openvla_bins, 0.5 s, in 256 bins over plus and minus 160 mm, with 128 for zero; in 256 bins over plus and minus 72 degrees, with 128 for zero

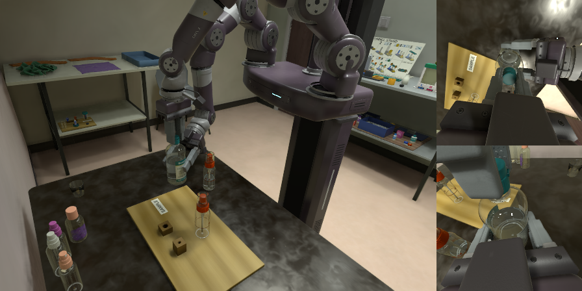R -135 59 860, -39 75 -54, -91 -22 35, 63. L -130 -25 815, -4 87 49, 65 -34 68, 25. Base. Camera 537, 4 -88 -48

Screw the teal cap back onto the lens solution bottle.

128 128 128 128 128 128 145 129 128 128 122 217 177 42 128 128 128
